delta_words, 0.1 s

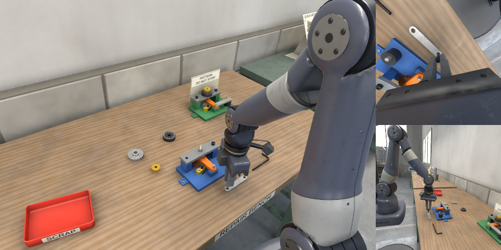R 155 595 540, 0 100 0, 19 0 -98, 11. Base. Camera 641, 3 59 80, 100 -5 0

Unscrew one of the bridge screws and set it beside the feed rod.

R right 1 down 6 tipaway 0 close 11 B500500500
